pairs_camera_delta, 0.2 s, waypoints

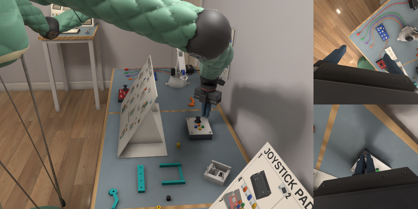R 219 43 1244, 0 87 49, 78 31 -54, 7. L -149 -487 1645, 0 86 50, 70 36 -62, 110. Base. Camera 1503, 0 -87 -49

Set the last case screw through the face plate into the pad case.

R: position x=+0 y=+2 z=+2 grip=-7 | L: position x=+0 y=+0 z=+0 | base forward=+0 left=+0 turn_left=+0.0
